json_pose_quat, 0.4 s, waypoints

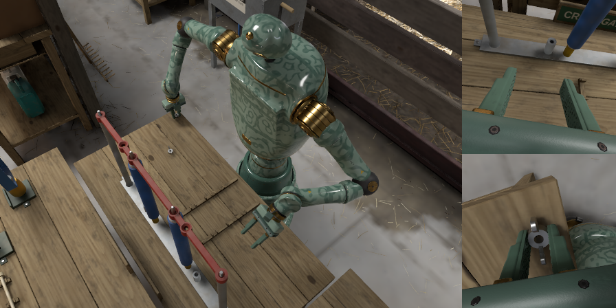R 211 -506 15, -1 1 -100, -100 7 1, 22. L 407 332 226, 78 -7 -62, -10 -100 0, 54. Base. Camera 779 697 1443, -36 -46 -81, -79 61 1
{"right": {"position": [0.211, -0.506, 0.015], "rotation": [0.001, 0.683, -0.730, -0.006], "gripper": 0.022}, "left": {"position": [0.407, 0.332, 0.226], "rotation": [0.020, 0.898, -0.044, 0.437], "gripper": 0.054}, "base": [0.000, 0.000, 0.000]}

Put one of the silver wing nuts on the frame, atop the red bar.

{"right": {"position": [0.230, -0.493, 0.085], "rotation": [0.002, 0.724, -0.690, -0.005], "gripper": 0.000}, "left": {"position": [0.407, 0.333, 0.226]}}
